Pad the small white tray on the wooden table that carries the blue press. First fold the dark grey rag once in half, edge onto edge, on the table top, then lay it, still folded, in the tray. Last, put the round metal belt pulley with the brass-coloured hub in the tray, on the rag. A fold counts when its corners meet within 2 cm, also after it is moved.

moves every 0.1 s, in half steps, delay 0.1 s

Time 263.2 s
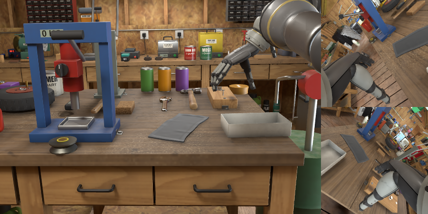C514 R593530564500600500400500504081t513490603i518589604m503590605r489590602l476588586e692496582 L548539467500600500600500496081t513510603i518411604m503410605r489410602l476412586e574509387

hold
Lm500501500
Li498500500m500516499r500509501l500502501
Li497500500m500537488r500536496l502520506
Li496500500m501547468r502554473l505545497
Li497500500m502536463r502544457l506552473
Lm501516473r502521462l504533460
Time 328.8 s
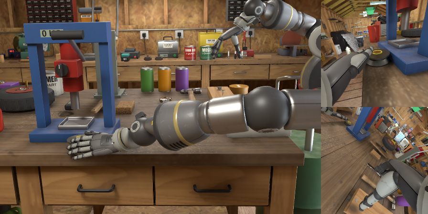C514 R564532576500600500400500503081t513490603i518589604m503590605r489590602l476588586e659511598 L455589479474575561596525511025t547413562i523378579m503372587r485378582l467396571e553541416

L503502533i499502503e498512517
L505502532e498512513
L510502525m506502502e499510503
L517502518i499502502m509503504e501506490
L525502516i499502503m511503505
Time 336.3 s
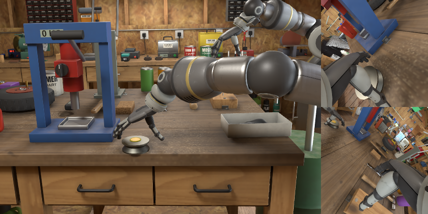C514 R563532576500600500400500503081t513490603i518589604m503590605r489590602l476588586e659511598 L484581485500600500597500477081t512523596i518392592m504397597r489389588l476400576e556523418

hold
Lt500501499
Lt500499501
Lt500498501
Lt500498502
L497498499t500496502i500505503m500502501r500501501
Lt500503498i500502501m499500500r500500501
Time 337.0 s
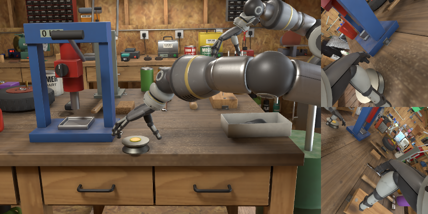C514 R564532576500600500400500503081t513490603i518589604m503590605r489590602l476588586e659511598 L483580486500600500597500477081t512521598i518393593m504401600r489389588l476403579e556524419

Lt500500499i500504503m499500500r500504503
Lt501500500i500504503m500499500r500507505
Lt500498501r500506504
Li500505503r500504504
Lt500489504i500505502m500505501r500505504
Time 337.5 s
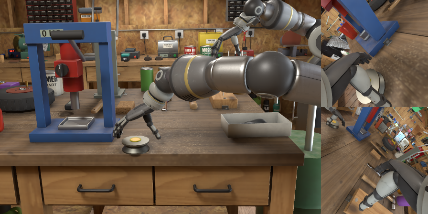C514 R564532576500600500400500503081t513490603i518589604m503590605r489590602l476588586e659511598 L483580486500600500597500477081t513521598i518399596m503400600r489395593l476403579e556524420

L498500489t500501499i500500501m500501500r500501501
L498500476t500497501i500501500m500502500r500503502
L495500468t501486504i500508503m500504501
L496500470t500503499i500501500m500498499
L497500479t500508497i500497499
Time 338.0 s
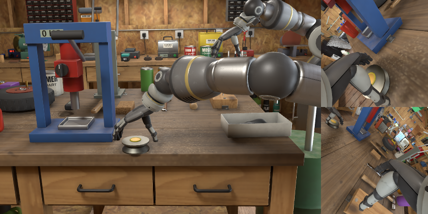C514 R564532576500600500400500503081t513490603i518589604m503590605r489590602l476588586e659511598 L482580481500600500597500477081t513510602i518406599m503405601r489399596l476403579e556524416

Lt500511496i500495499m500496499
hold
Li500499500r500501501l500501501
Lt500496502i500503502m500503503r500504503l500504503
Li500507504m500505503r500505503l500505504
Lt500496502m500505503r500506503
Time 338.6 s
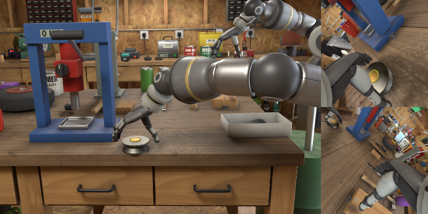C514 R564532576500600500400500503081t513490603i518589604m503590605r489590602l476588586e659511598 L482580479500600500597500477081t513519599i518402599m503402601r489402598l476406581e556524414

Li500507504m500506503r500506503l500505503
Li500506503m500505503r500505503l500504503
Lt500499501i500506503m500505502r500505502l500505503
Lt500497502i500506502m500505501r500505501l500503502
Lt500496502i500505501m500505500r500505500l500503502
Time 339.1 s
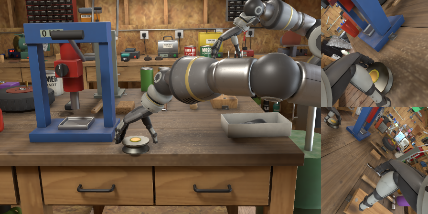C514 R564532576500600500400500503081t513490603i518589604m503590605r489590602l476588586e659511598 L482580479500600500597500477081t513515601i517412605m503410605r490410602l476413586e556524414

Lt500495502i500499500m500505500r500505500l500501501
Lt500495502i500498499m500505500r500505500
Lm500506500r500505500l500502501
Lt500497501m500506500r500505500l501503502
Lt500495501m500501500r500505500
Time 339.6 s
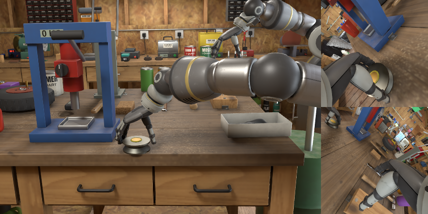C514 R564532576500600500400500503081t513490603i518589604m503590605r489590602l476588586e659511598 L482580479500600500597500477081t513510603i517415606m503417605r490418602l476415587e556524414

Lt500492501m500499500r500505500l500503501
Lt500494502i500499500m500502501r500501500l500503502
Lt500475502i500510502m500509500r500503500
Lt501456498i500521503m500514500r500506500
Lt502446493i499525502m500516499r501509500
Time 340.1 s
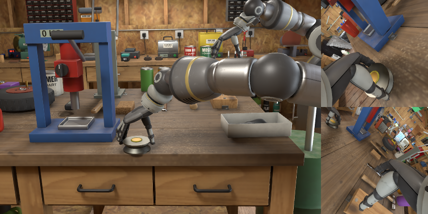C514 R564532576500600500400500503081t513490603i518589604m503590605r489590602l476588586e659511598 L482580479500600500597500477075t513505605i517417606m503418605r489420602l477420590e556524414

Lm500517498r501510501
Lt501450492i499525501
hold
hold
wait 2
L500498500t499451492i499525502m501518499
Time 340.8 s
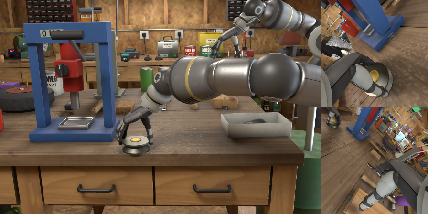C514 R563532576500600500400500503081t513490603i518589604m503590605r489590602l476588586e659511598 L482580479500600500597500477071t514502605i517418606m502418605r489420602l477420590e556524414

L501494502
L503490505
L506486510
L513484518e503482512
L521488529
L533486545
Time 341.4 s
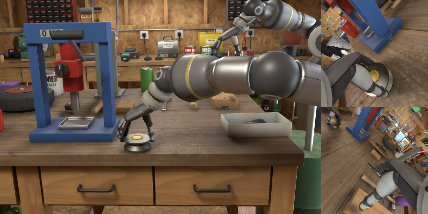C514 R563532576500600500400500503081t513490603i518589604m503590605r489590602l476588586e659511598 L483578481500600500597500477072t514502605i517417606m503418606r489420602l477420590e557522415

L545488557t498451492m502518498r502510500
L553484560e497502518
L560480556e494514510
L567478544
L577472541e502492503
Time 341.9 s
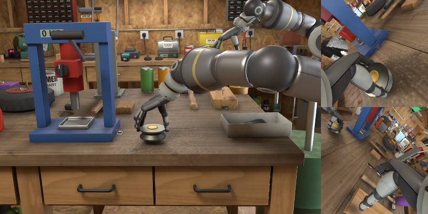C514 R563532576500600500400500503081t513490603i518589604m503590605r489590602l476588586e659511598 L495575495500600500597500477072t512502605i518418606m504418605r489420602l477420590e556521420

L589468539e504488502
L595468537e504484507
L597466536e502492511
L599466535
L597472532
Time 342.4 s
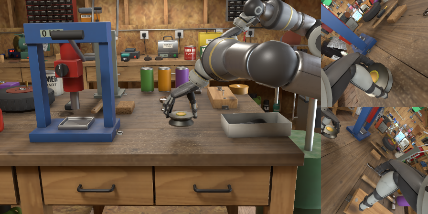C514 R563532576500600500400500503081t513490603i518589604m503590605r489590602l476588586e659511598 L518567505500600501597500477072t512502605i518418606m504418605r489420602l477420590e557519421

L597478527e503488521
L599488519t502451493e499502522
L603496514e500498521
L607496510e506486527
L610496510e510476533
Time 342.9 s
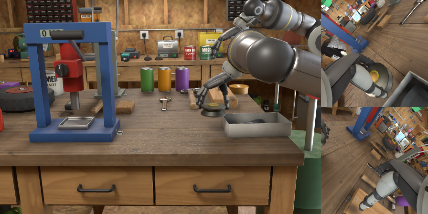C514 R563532576500600500400500503081t513490603i518589604m503590605r489590602l476588586e659511598 L545563512500600501597500477072t512502605i518418606m504418606r489420602l477420590e558517426

L603498510e510478538
L590500508e510484541
L576496507e510484538
L561496506e510486533
L535496505e508490521
